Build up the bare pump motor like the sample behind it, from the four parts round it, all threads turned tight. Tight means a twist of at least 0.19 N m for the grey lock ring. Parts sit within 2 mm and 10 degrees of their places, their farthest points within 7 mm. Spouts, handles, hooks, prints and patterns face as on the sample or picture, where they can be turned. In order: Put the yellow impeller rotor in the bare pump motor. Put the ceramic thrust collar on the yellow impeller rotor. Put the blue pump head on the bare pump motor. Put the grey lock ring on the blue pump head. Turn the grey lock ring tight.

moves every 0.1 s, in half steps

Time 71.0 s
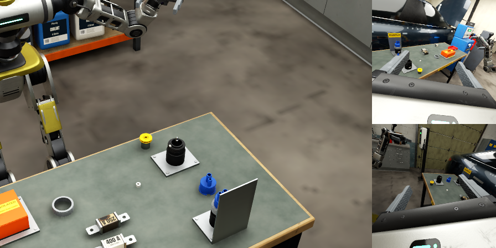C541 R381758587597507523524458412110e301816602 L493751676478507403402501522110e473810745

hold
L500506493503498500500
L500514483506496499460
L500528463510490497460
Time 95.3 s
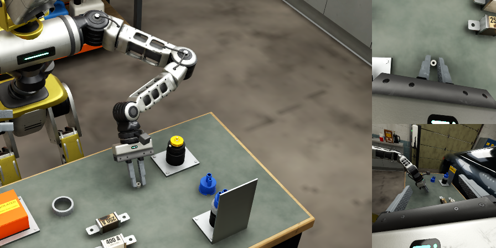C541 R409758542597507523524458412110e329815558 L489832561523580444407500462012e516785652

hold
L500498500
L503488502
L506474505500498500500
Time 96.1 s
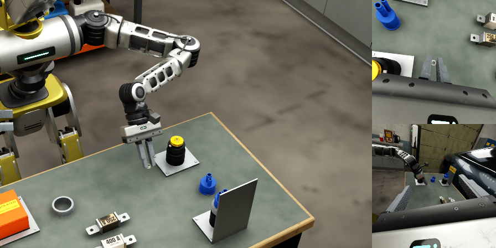C541 R409758542597507523524458412110e329815558 L498817570529580447412500452012e519778659

L562438564502476501500
L564442568500476500500
L563452567501478498500
L557464560501480498500
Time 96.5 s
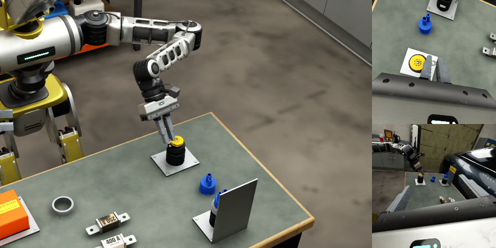C541 R409758543597507523524458412110e329815558 L511805585537580453422500437012e521773673

L544480545500486500500
L528496529500490500500
L513502512
hold
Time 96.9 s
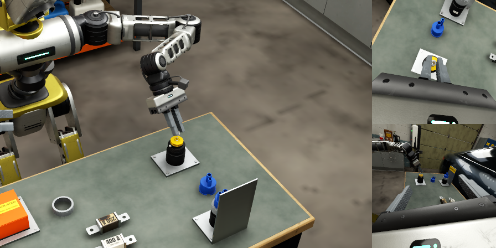C541 R409758542597507523524458412110e329815558 L516804590540580456426500433012e520772681

hold
L501508498
L501514498
L500516500
L500516500
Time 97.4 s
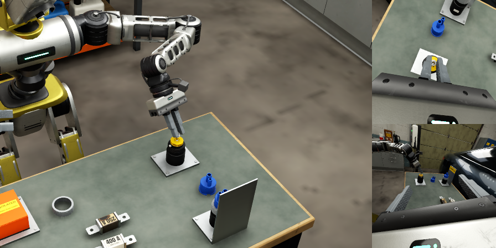C541 R409758542597507523524458412110e329815558 L517806590540580456426500433012e520772681

L500516500
L500514500
L500512500
L500510500
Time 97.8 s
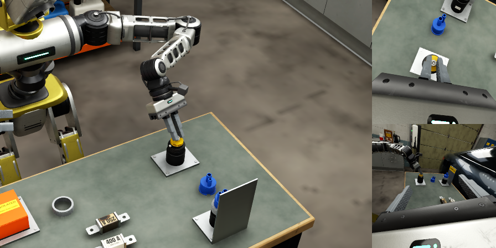C541 R409758542597507523524458412110e329815558 L517809590540580456426500433012e520773681

hold
L500504500500500500500
hold
hold
L500502500500500500518
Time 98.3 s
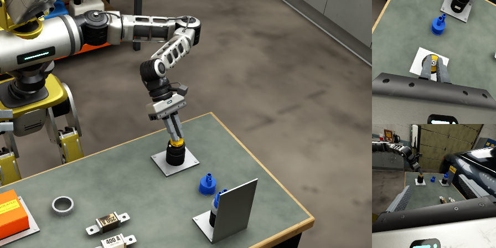C541 R409758543597507523524458412110e329815558 L516810590540580455426500433012e520773681

hold
L500498500
L500494500
L501484498
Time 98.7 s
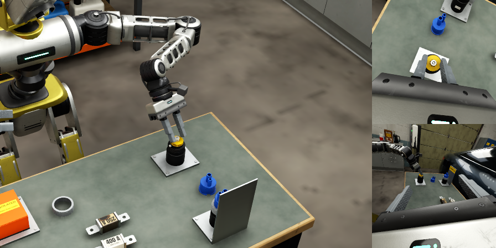C541 R409758543597507523524458412110e329815558 L516810590540580455426500433030e520773681

L505476494500498500540
L520468477500492500540e505484474
L537466460500486500511
L552482444500480500500
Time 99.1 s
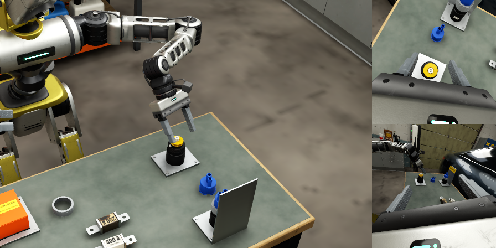C541 R409758543597507523524458412110e329816558 L521803585543580458430500429071e521771676

L559506434500478500500
L563526429500476500500
L560534433500476500500
L554538441500478500500
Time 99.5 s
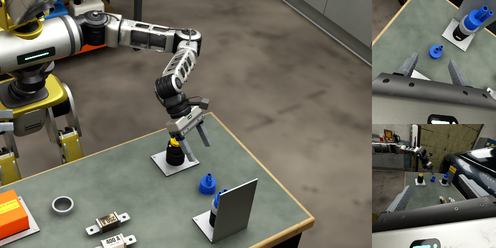C541 R409758542597507523524458412110e329815558 L534807570549580466443500418071e520773659

L547538450498480499500
L531534468500486497500
L516526482500492497500
L508512493498496499500
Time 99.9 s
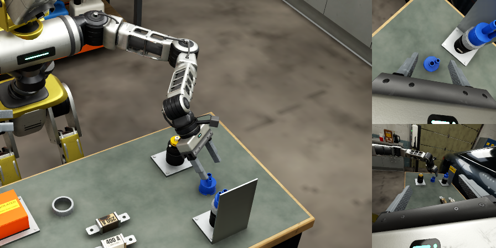C541 R409758542597507523524458412110e329815558 L541814563553580472453500412071e517776650

hold
hold
hold
L500510500
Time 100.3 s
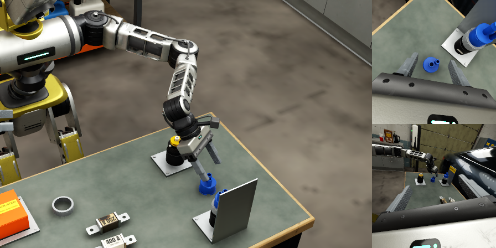C541 R409758542597507523524458412110e329815558 L542814562553580472453500411071e517776650

L500520500
L499534502
L499546502
L500552500
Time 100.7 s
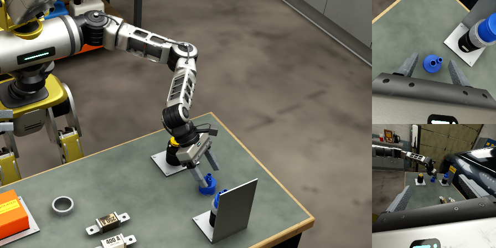C541 R409758543597507523524458412110e329815558 L541823563553580472453500412071e517779650

L500548500
L498536499
L500522500
L500510500
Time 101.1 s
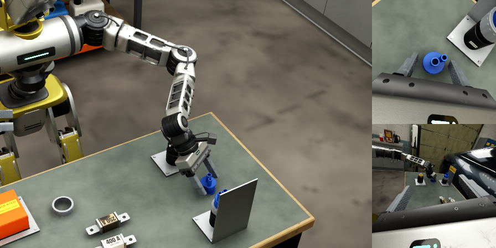C541 R409758542597507523524458412110e329815558 L541830563553580472453500412071e516782650

hold
L500500500
hold
L500500500500500500468
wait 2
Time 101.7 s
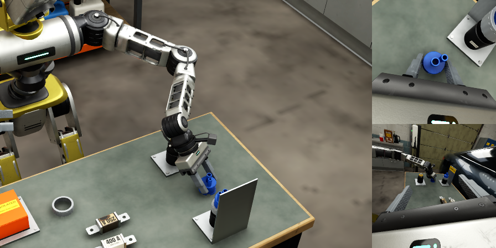C541 R409758543597507523524458412110e329815558 L541830563553580472453500412045e516782650

hold
L500498500
L498486503e503486502
L495474506500504500490
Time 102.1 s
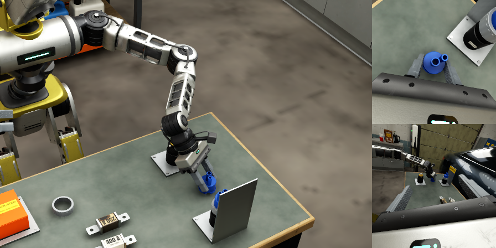C541 R409758542597507523524458412110e329816558 L541828563553580472453500412045e517781650

L490464510500514500500
L485460514500526500500
L480458517500532500500
L476460522502536501500
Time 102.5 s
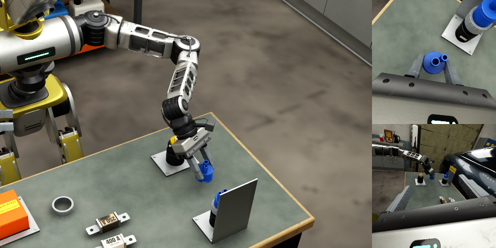C541 R409758543597507523524458412110e329816558 L537819566547580462437500423045e519777658

L475462524502538501500
L474464525500538500500
L472466527500536500500
L471466528500536500500
